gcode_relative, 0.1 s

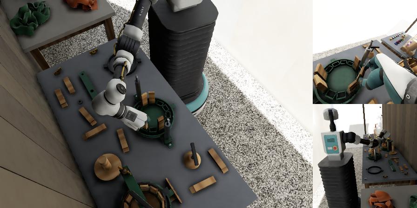R 535 -441 164, -21 26 -94, 76 65 1, 13, tips 16 27 124, 16 65 125, 7 44 63, -10 42 56, -22 42 51. Base. Camera 974 -546 1104, -45 17 -87, 37 93 -1

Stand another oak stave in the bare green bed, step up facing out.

G91 G1 X0.0 Y0.0 Z0.0 A0.0 B0.0 C0.0 S0.0
